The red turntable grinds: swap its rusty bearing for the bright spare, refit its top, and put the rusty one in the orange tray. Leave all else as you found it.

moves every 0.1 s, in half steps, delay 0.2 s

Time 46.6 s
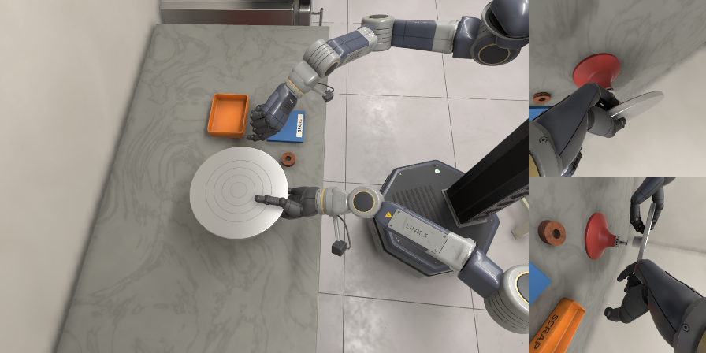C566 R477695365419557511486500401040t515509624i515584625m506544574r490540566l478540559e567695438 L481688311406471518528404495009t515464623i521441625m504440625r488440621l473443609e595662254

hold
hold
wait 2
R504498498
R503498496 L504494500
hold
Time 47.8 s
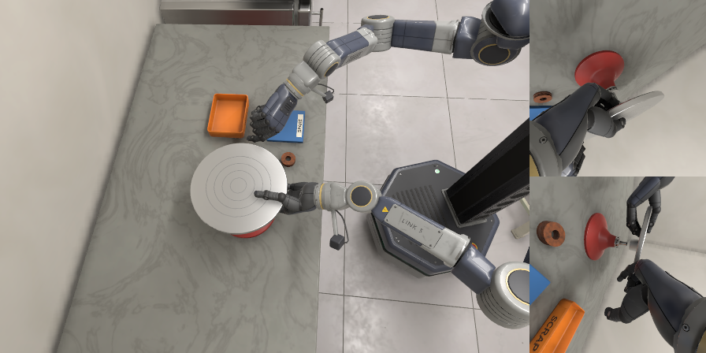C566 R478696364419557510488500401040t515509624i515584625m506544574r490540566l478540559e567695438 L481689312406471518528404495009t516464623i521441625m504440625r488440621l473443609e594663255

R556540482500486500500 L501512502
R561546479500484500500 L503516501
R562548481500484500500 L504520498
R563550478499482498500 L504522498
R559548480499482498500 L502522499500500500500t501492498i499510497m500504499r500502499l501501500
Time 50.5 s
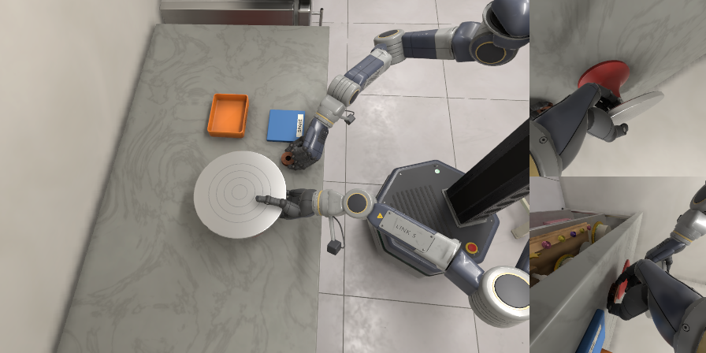C566 R501726354419557491511500401022t515521624i516572625m506544569r490540561l479539555e583716443 L481698312406472518527404493032t515476625i521430625m504429625r488429621l473428609e593671255

hold
Rm500500497r500501498l500501498
hold
L500500500
Rm500501498r500501499l500501499
hold
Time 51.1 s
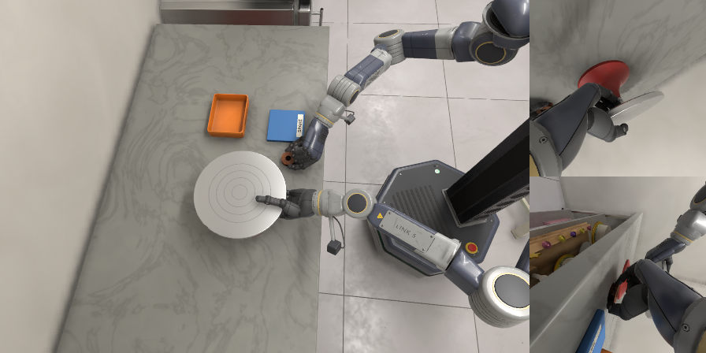C566 R501726354419558491511500401022t515521624i515572625m506544564r490541558l479540552e583716443 L481698312406472517527404493032t515476625i521430625m504429625r488429621l473428609e593671255

hold
R502484504r499501499l500501499 L519498497t500507500i500493500m500493501r500493500l500492500
R500468509 L535498494
R499448516 L556498488l500495500
R494434523500502500500 L578498486
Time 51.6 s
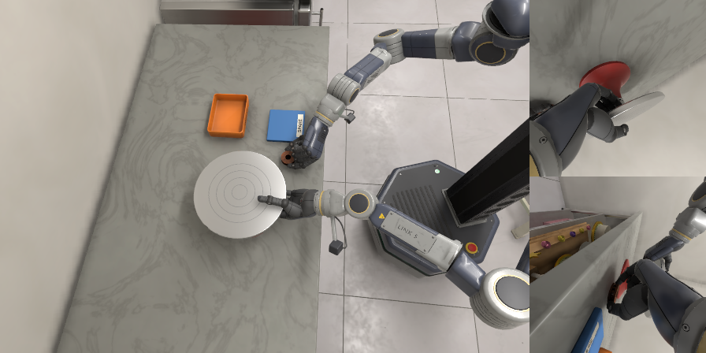C566 R501723355419557491511500401022t516521624i515572625m506545562r490542556l478542551e582715444 L484698311406472518527404493042t515481625i521424626m504424626r488424621l473421609e595671252

R477434531499506498500 L588496484t500509500i500491500m500491500r500491500l500492500
R460446540501510497500 L592492484t500517500i500483500m500483500r500484500l500488499
R441464547501512497500 L592486484t500524500i500477500m500477500r500482500l500484496
R431478550498514496500e479468497 L590480484t500521498i500481498m501480499r500483500l500488495
R426486550500516496500e478466495 L586478484r500489500l500491496
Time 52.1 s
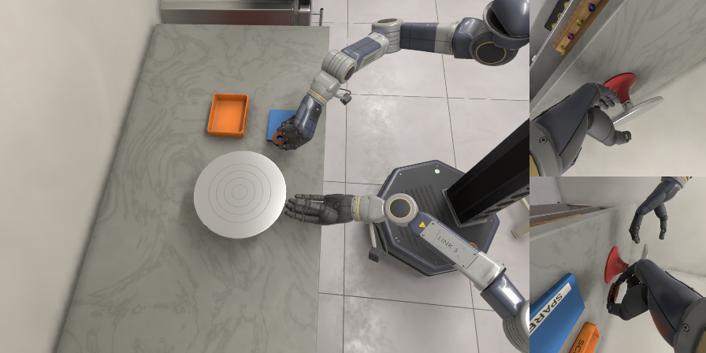C566 R492709365419559496504500400022t516521624i515572625m506545562r490542556l478542551e577705446 L508697307406472518527404493080t515500625i521404626m503406626r488407622l473407608e610672240

R426488550500516496500 L580478485m500495499r500493500l499493496
R426490550501516497500 L559482489r500496500l499494497
R425492552501516497500 L539488494l499496498
R427494551498514496500 L519494497
R429498551499514498500
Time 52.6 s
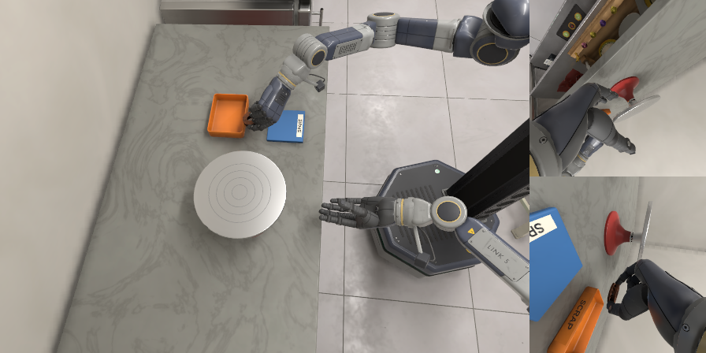C566 R471706380423563508489500401022t516521624i515572625m506545562r490542556l478542551e571697443 L526692303406472518527404493096t515512623i521399626m504394625r487394622l472397603e623669233

R434512548500510500500
R444524541500506500500 L503498501
R461524530
R478518520
R492508511
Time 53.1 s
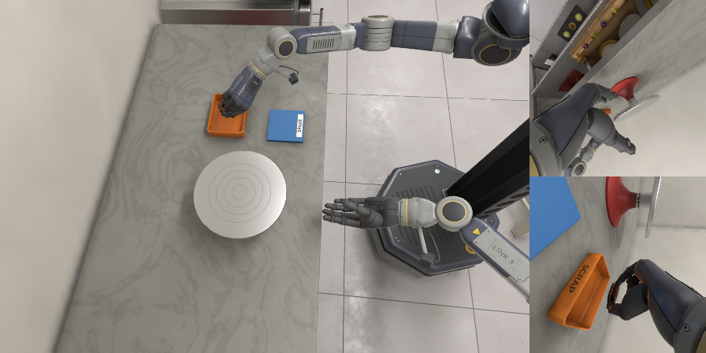C566 R454710391425565514482499402022t516521624i515572625m506545562r490542556l478542551e566694436 L526692303406472518527404493096t515512623i521399626m504394625r487393622l472396602e624669233

hold
hold
hold
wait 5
R502512499500502500500
R502528499
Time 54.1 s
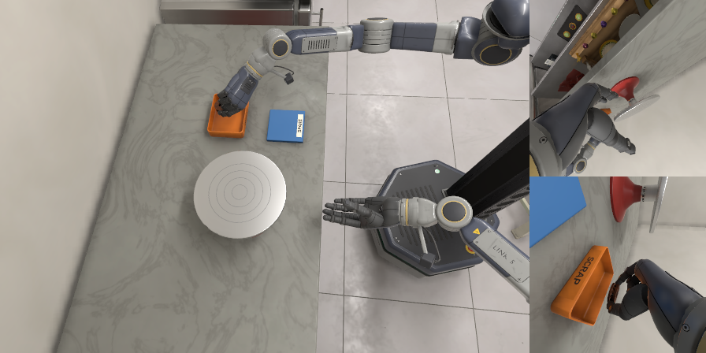C566 R452712393425564514482499402022t516521624i515572625m506545562r490542556l478542551e565694434 L526692303406472518527404493096t515512623i521399626m504394625r487393622l472396602e624669233

R504540498e503514496
R502544499502500499500t500514497r500501499
R503540501
R504532498t500511498i501489498r500501500
R504516498t500504500i500496500r500500501
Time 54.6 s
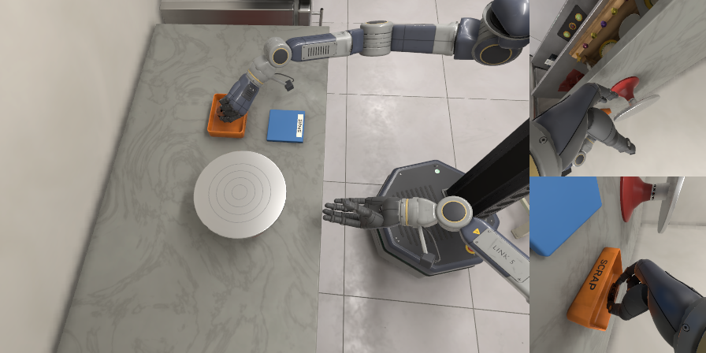C566 R452722393425565515481500402022t515521624i515572625m506545562r490542556l478542550e566698434 L526692303406472518527404493096t515512623i521399626m504394625r487393622l472396602e624669233

Rt500499500i500501500
R503498501t500498500i500502500r500499500
Rt500497500i500503500
Rt500496500i500504500
Rt500496500i500504500m500499505r500498503l501498502
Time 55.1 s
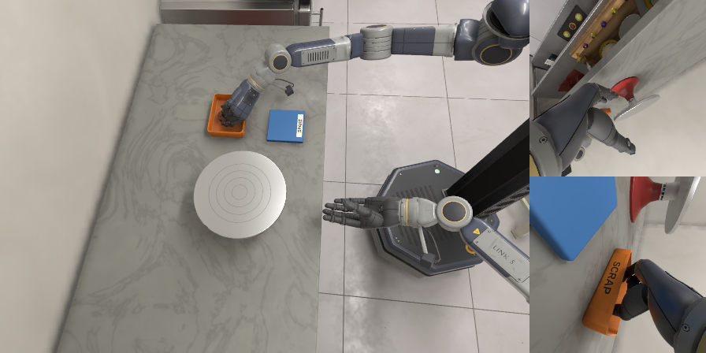C566 R452725393425564515481500402026t515519624i515574626m506545562r490542556l478542550e567699433 L526692303406472518527404493096t515512623i521399626m504394625r487393622l472396602e624669233

Ri500503500m500498507r500499506l501498505
Rm500499509r500499506l500499504
Rm500500506r500500503l500499506
Rm500500504r500500502
Rm500500502r500500502l501499503
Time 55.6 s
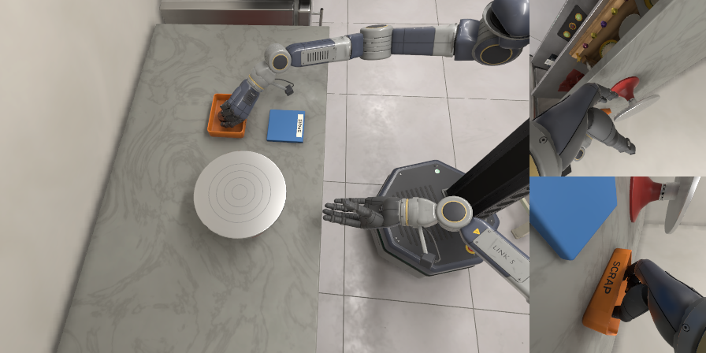C566 R452725393425565515481500402031t515515624i515579626m506543571r490540562l478540555e567699433 L526692303406472518527404493096t515512623i521399626m504394625r487393622l472396602e624669233

Rr500500502
Rr500500502l500500501
Rr500500502
Rm500500501
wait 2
R504488500
R506474499
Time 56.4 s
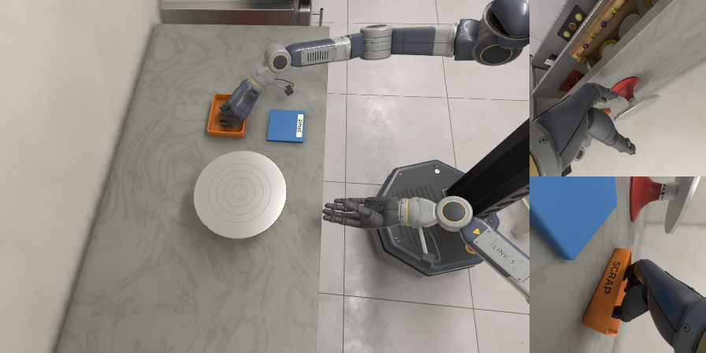C566 R452725393425565515481500402031t515515624i515579626m506543574r490540566l478539560e567699433 L526692303406472518527404493096t515512623i521399626m504394625r487393622l472396602e624669233

R511452499t500491500i500509500
R517430498t500483500i500517500
R525418497501500502500t500481500i500519499e501468524
R537416493t500482498i500515498e504466531
R556428490500500504500i500510498
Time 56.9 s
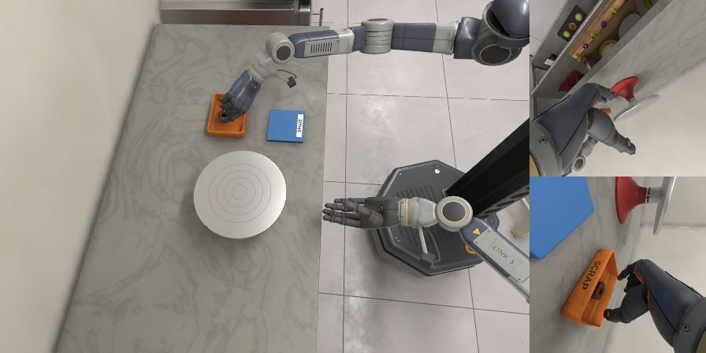C566 R455711392425564515481500402055t515499625i515595626m506543575r490540566l478539560e567694437 L526692303406472518527404493096t515512623i521398626m504394625r487393622l472396602e624669233

R573446486501500506500t500494499
R580460485502500508500
R580468485502500508500
R567478487501500506500
R547484492
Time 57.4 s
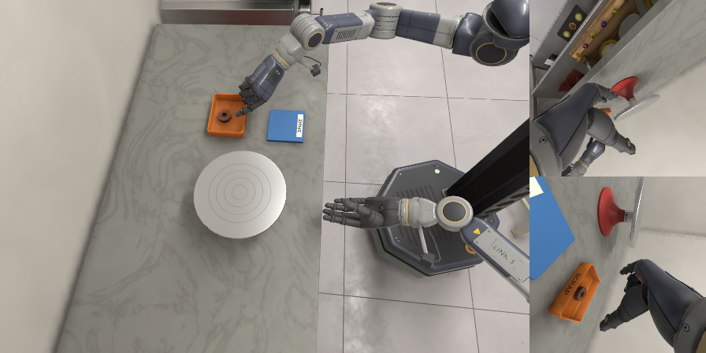C566 R474696389421559516481500402072t515487623i515605624m506543575r490540566l478539560e574694449 L526692303406472518527404493096t515512623i521398626m504394625r487393622l472396602e624669233

R527492496501500502500
R510496497
hold
hold
hold
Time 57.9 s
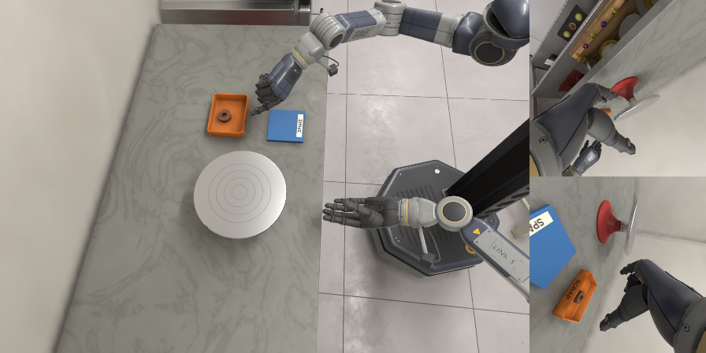C566 R481694387419557516481501402072t515488623i515605624m506543575r490540566l478539560e576695452 L526692303406472518527404493096t515512623i521398625m504394625r487393622l472396602e624669233

hold
hold
hold
hold
hold
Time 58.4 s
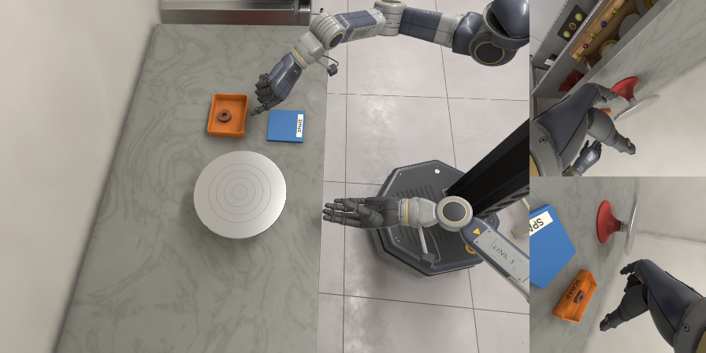C566 R480694387420557516481501402072t515488623i515605624m506543575r490540566l478539560e576695452 L526692303406472518527404493096t515512623i521398625m504394625r487393622l472396602e624669233

hold
hold
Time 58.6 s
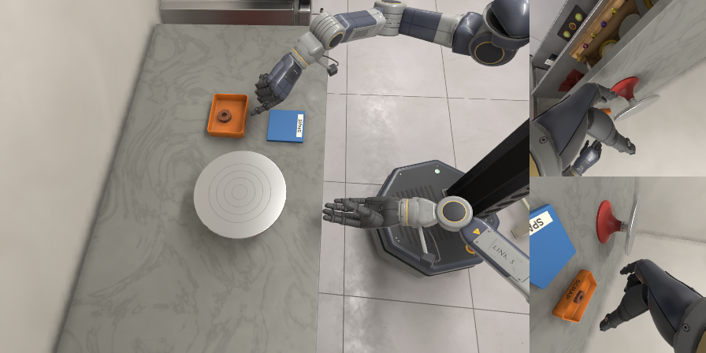C566 R480694387420557516481501402072t515488623i515605624m506543575r490540566l478539560e576695452 L526692303406472518527404493096t515512623i521398625m504394625r487393622l472396602e624669233

hold
hold
hold
hold
hold
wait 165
done
